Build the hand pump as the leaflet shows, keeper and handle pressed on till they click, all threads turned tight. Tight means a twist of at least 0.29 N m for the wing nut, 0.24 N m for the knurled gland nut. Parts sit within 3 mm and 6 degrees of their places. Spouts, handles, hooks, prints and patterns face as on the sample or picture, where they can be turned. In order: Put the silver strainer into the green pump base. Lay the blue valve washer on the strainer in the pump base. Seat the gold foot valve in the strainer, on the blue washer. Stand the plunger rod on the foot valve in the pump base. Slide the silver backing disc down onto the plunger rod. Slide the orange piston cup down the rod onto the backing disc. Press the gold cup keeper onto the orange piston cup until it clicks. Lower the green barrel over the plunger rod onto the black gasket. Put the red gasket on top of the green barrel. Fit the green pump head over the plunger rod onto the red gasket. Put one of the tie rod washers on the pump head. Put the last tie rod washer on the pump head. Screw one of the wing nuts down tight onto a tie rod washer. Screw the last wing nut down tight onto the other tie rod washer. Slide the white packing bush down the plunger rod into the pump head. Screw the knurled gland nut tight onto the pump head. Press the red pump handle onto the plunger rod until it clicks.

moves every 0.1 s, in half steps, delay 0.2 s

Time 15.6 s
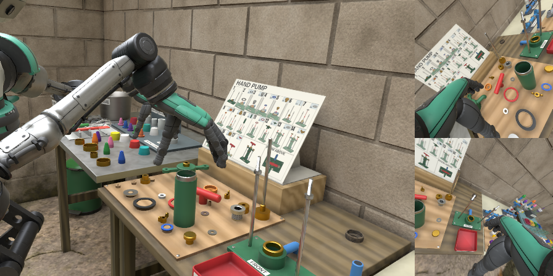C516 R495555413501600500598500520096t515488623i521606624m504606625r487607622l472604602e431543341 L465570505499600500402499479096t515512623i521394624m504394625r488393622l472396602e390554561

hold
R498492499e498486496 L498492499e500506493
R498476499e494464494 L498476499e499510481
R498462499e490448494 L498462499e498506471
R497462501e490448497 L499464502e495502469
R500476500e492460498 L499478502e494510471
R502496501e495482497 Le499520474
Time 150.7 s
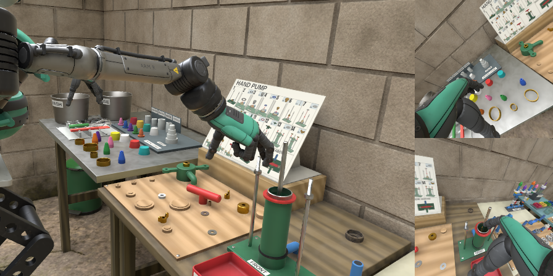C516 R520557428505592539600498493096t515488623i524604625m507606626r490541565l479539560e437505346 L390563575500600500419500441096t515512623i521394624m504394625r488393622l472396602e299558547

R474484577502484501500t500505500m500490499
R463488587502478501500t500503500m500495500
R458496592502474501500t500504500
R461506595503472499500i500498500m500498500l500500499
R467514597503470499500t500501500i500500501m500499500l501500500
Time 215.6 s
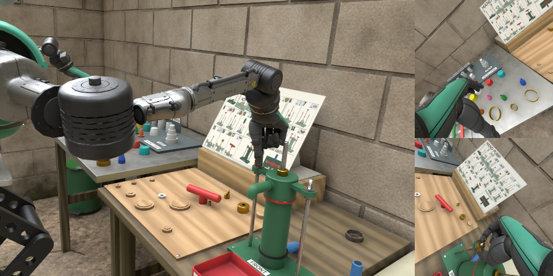C516 R534564446500600498544502590007t507529624i517560625m507543571r490540563l479539557e464526368 L389563575500600500419500441096t515512623i521394624m504394625r488393622l472396602e299558547

R505500496498518499500
R503500495498514499500
R503500495498514499500
R503500495498514499500
R503500495498514499500
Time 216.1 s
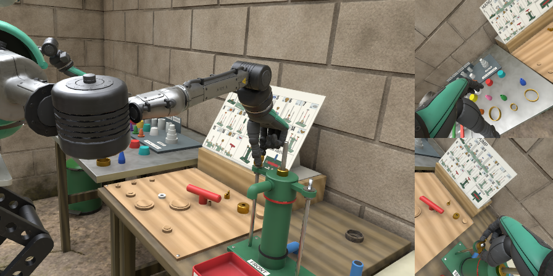C516 R534563446499600498561502579007t505529624i517560625m507543572r490540564l478539558e463525367 L390563575500600500419500441096t515512623i521394624m504394625r488393622l472396602e299558547

R503500495498514499500
R503500495498514499500
R504500493498514499500
R504500493498514499500
R504500493497514501500
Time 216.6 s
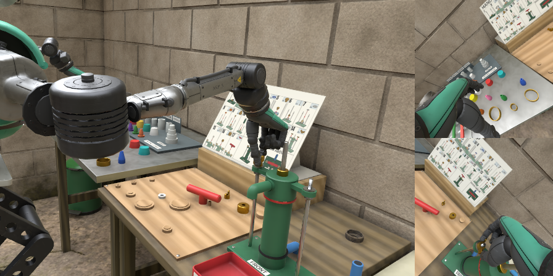C516 R534563446499600498569502573007t504530623i517560625m507543573r490540564l478539558e463525366 L390563575500600500419500441096t515512623i521394624m504394625r488393622l472396602e299558547

R504500493497514501500
R504500493498514499500
R504500493498514499500
R504500493498516499500
R504500493498516499500
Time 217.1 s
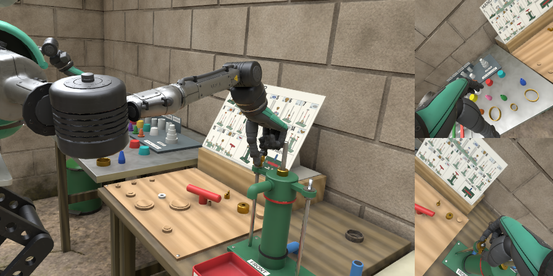C516 R534563446499600498575502566006t503530623i517560625m507543573r490540564l478539558e463525366 L390563575500600499419500441096t515512623i521394624m504394625r488393622l472396602e299558547

R504500493497514501500
R501500498500496500500
hold
hold
hold
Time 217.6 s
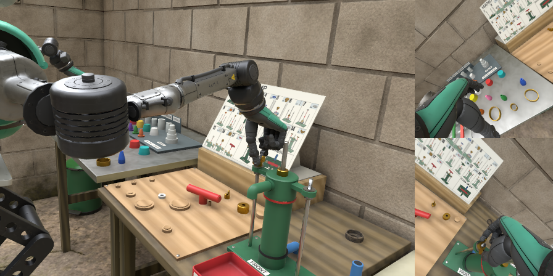C516 R534563446499600499578502562006t502530623i517559625m507543573r490540564l478539558e463525366 L390563575500600499419500441096t515512623i521394624m504394625r488393622l472396602e299558547

hold
R501500498498488499500t513502501i499501500r500500501
R499500497500472500500t512500501i498504500m499500501
R498500499500466500500t511497501i498507500r500500502l500500501
R497496501501468498500i499507500m500500502
